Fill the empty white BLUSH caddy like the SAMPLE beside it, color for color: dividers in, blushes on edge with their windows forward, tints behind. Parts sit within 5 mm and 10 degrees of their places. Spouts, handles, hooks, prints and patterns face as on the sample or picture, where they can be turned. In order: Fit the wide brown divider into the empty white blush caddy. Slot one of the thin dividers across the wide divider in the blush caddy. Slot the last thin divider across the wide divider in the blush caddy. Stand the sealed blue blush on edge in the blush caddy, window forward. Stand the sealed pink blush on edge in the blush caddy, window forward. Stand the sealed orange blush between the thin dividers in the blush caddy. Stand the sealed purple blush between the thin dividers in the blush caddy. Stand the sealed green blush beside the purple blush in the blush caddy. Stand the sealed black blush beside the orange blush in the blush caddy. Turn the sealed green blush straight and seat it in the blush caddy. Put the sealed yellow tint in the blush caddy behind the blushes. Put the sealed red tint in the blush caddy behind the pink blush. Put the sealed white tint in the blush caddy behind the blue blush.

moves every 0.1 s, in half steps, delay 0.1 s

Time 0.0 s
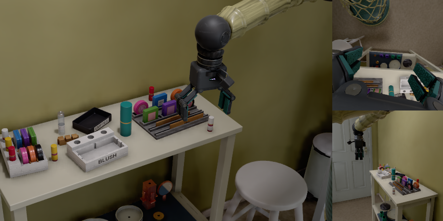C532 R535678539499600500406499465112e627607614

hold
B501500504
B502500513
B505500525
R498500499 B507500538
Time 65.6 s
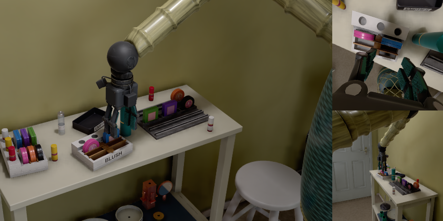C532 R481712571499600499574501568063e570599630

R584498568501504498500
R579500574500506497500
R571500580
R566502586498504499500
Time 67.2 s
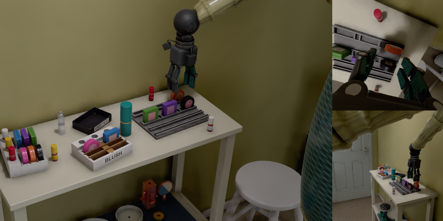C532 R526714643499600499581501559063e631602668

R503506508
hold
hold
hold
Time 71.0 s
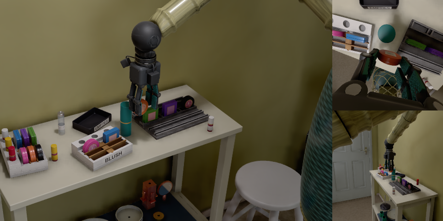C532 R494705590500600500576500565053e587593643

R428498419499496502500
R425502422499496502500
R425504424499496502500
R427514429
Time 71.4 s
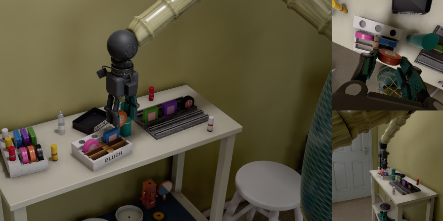C532 R477705570500600499574500568053e571596629

R432526435500498503500
R448538453
R467544471
R486538488
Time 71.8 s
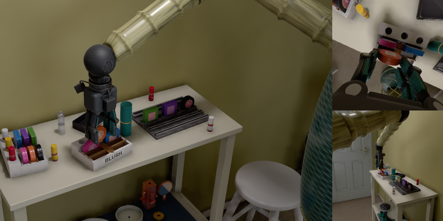C532 R464710558500600500573500569053e557603616

R497526497
R502512501
hold
hold
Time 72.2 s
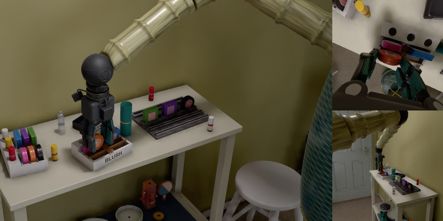C532 R463716557500600499573501569053e554607614

R500500500500498500500
R500500500
hold
hold
R502504501
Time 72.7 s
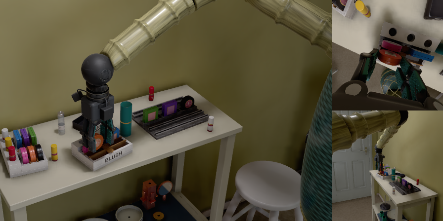C532 R462717557499600499572501569053e554607614

R502510501
R500512500
R500510500
R500508500
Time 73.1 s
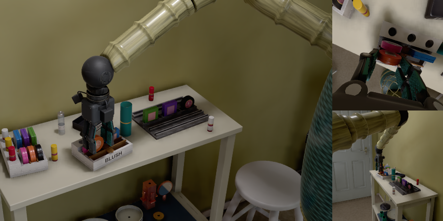C532 R463719557500600499572501569053e554608615

R500510500
R500514500
R500518500
R501518498
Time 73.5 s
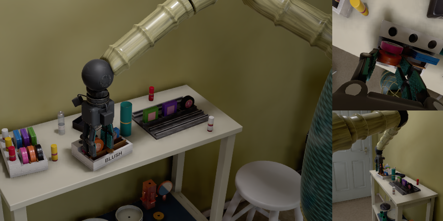C532 R463721557499600499572501569053e553609615

R501516498
R500512500
R500508500
hold
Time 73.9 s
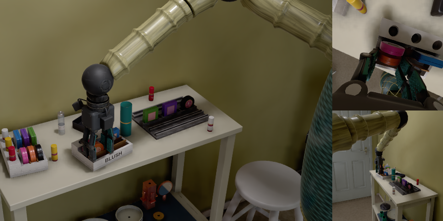C532 R463725557500600499572501569053e552611614

R500500500
hold
hold
R500500500500500500507
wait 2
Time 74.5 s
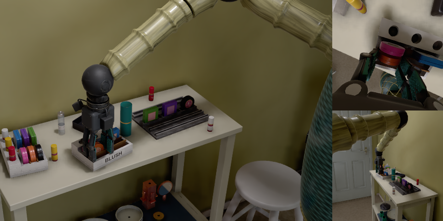C532 R463725557500600499572501569057e552612614

hold
hold
hold
hold
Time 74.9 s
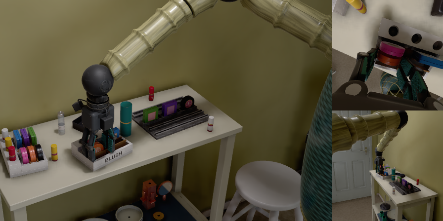C532 R463725557500600499572501569060e552612614

hold
hold
hold
hold
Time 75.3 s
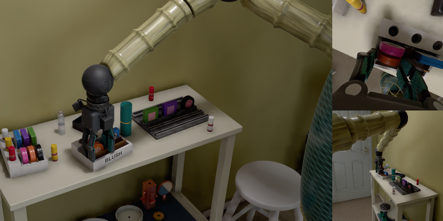C532 R463725557500600499572501569060e552612614

hold
hold
hold
hold
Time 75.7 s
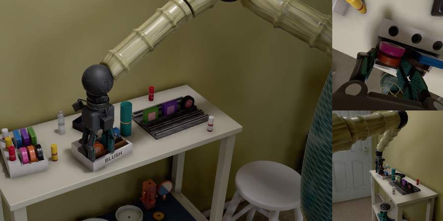C532 R463725557500600499572501569060e552612614

hold
hold
hold
hold
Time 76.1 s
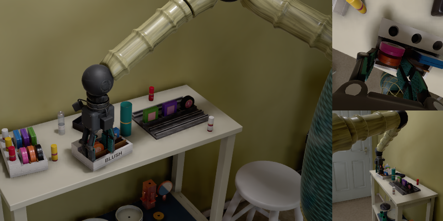C532 R463725557500600499572501569060e552612614

hold
hold
hold
hold
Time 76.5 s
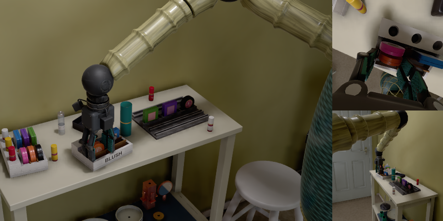C532 R463725557500600499572501569060e552612614

hold
hold
hold
hold
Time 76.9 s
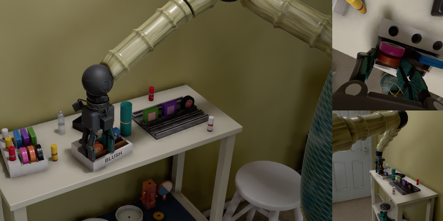C532 R463725557500600499572501569060e552612614

hold
hold
hold
hold
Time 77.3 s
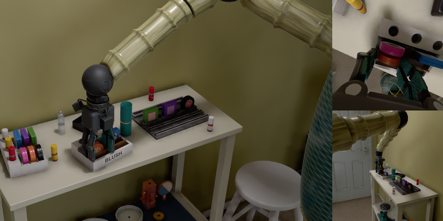C532 R463725557500600499572501569060e552612614

hold
hold
hold
hold
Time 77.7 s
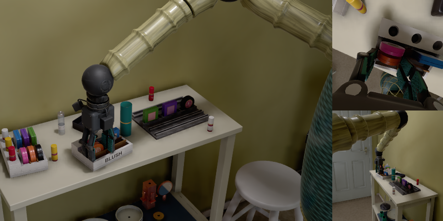C532 R463725557500600499572501569060e552612614

hold
hold
hold
hold
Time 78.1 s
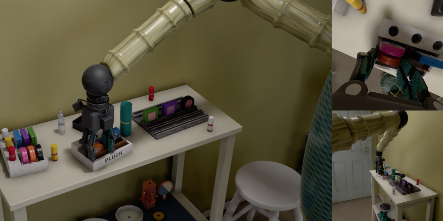C532 R463725557500600499572501569060e552612614

hold
hold
hold
hold
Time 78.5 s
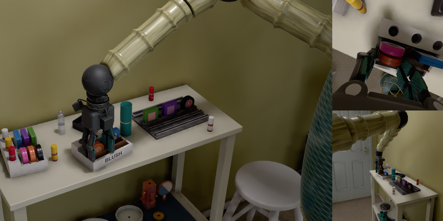C532 R463725557500600499572501569060e552612614

hold
hold
hold
hold
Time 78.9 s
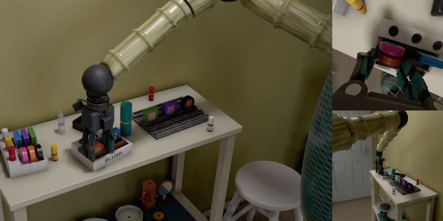C532 R463725557500600499572501569060e552612614

hold
hold
hold
hold
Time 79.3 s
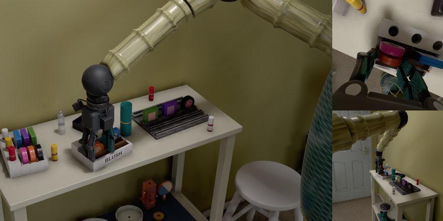C532 R463725557500600499572501569060e552612614

hold
hold
hold
hold
